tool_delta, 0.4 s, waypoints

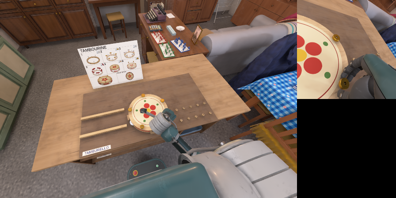R 95 644 260, 1 100 0, 56 0 83, 24, tips 15 27 124, 24 65 126, 6 66 125, -11 43 56, -22 42 51. Base. Camera 722, 0 84 54, 100 0 0

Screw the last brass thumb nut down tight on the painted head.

R499501499500501399506t500496500i500503500m500503500r500498507l500498506 B500500500
